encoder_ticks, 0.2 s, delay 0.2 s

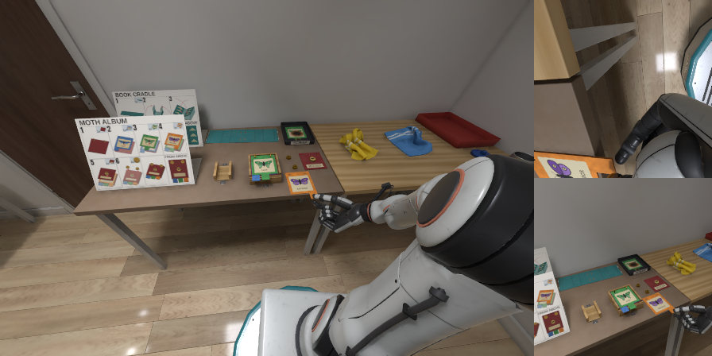R joints 36 3 138 41 68 28, 497 -21 3, 58 81 -11, -6 -9 -99, 4, tips 21 48 177, 22 85 178, 9 61 105, -14 57 94, -30 55 84. Torso joints 304. Base. Camera 22 161 594, 71 4 -70, 6 -100 0
2460,2087,3619,2513,2819,2367,4,21,48,177,22,85,178,9,61,105,-14,57,94,-30,55,84,304,0,0,2048

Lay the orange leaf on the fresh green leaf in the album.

2438,2106,3599,2529,2805,2383,4,21,48,177,22,86,179,9,61,105,-14,57,94,-30,56,84,304,0,0,2048
